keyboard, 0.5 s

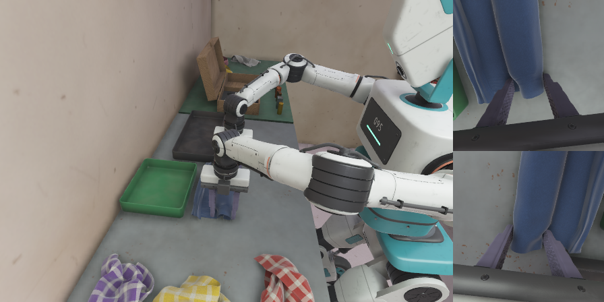R 42 611 735, -1 100 0, -99 -1 11, 56. L 16 611 523, 0 100 0, 99 1 -11, 53. Base. Camera 624, 2 58 81, 100 -4 0

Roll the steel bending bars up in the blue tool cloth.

R> a1 s1 x10 L> w1 x7
